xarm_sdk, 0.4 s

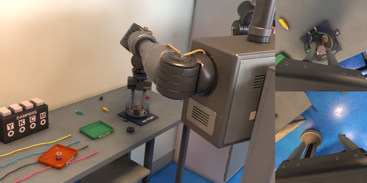R 426 -352 249, 0 0 -100, 0 -100 0, 110. L 626 30 74, 0 0 -100, -45 -89 0, 38. Base. Camera -562 768 700, 79 -49 -38, -50 -86 8
right.set_servo_cartesian([426.5, -352.3, 248.5, -180.0, 0.0, 0.0])
right.set_gripper_position(850)
left.set_servo_cartesian([626.1, 29.8, 74.4, -179.8, -0.1, -26.8])
left.set_gripper_position(292)
base.move(0.0, 0.0, 0.0)

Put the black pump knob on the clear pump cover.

right.set_servo_cartesian([426.3, -352.2, 248.7, -180.0, 0.0, 0.0])
left.set_servo_cartesian([624.2, 31.3, 99.1, -179.8, 0.1, -26.8])
